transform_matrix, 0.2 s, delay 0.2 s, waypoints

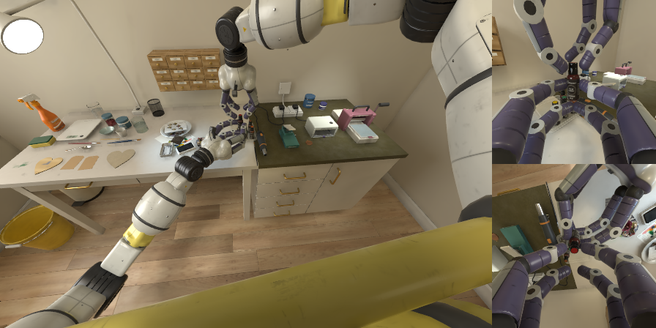R 880 -152 221, 24 -10 -97, 29 96 -3, 30, tips 30 -27 234, 29 28 234, -29 20 234, -29 -20 234. L 850 -140 134, 66 -75 0, -75 -66 0, 20, tips 29 21 234, 29 -25 234, -29 -10 233, -29 9 233. Camera 149 -17 632, 67 -15 -73, -21 -98 0
right matrix: -0.927 0.287 0.239 0.880 0.271 0.957 -0.099 -0.152 -0.257 -0.027 -0.966 0.221; gripper: 0.030; thumb: 0.030 -0.027 0.234; index: 0.029 0.028 0.234; middle: -0.029 0.020 0.234; ring: -0.029 -0.020 0.234
left matrix: -0.001 -0.748 0.664 0.850 -0.004 -0.664 -0.748 -0.140 1.000 -0.004 -0.002 0.134; gripper: 0.020; thumb: 0.029 0.021 0.234; index: 0.029 -0.025 0.234; middle: -0.029 -0.010 0.233; ring: -0.029 0.009 0.233

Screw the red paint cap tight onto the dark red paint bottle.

right matrix: -0.954 0.166 0.250 0.883 0.154 0.986 -0.068 -0.149 -0.258 -0.027 -0.966 0.221; thumb: 0.030 -0.027 0.235; index: 0.029 0.028 0.235; middle: -0.029 0.028 0.234; ring: -0.029 -0.028 0.235
left matrix: -0.003 -0.747 0.665 0.850 -0.003 -0.665 -0.747 -0.140 1.000 -0.004 -0.001 0.134; gripper: 0.006; thumb: 0.029 0.000 0.225; index: 0.029 0.008 0.220; middle: -0.029 0.019 0.218; ring: -0.029 -0.021 0.218
